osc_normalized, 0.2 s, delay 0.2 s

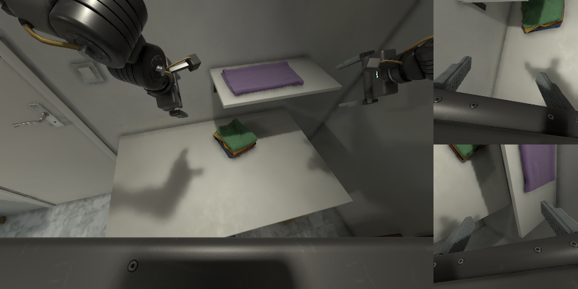R 570 -410 474, 62 22 -75, 73 18 66, 110. L 518 112 474, 61 -11 -78, -79 -19 -59, 108. Base. Head 0 54. Camera 122 0 775, 58 0 -81, 0 -100 0

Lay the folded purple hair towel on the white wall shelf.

[-0.003, -0.001, -0.002, 0.000, 0.000, 0.000, -1.00, -0.007, 0.009, 0.001, 0.009, -0.010, 0.012, -0.96, 0.000, 0.000, 0.000, 0.000, 0.000]
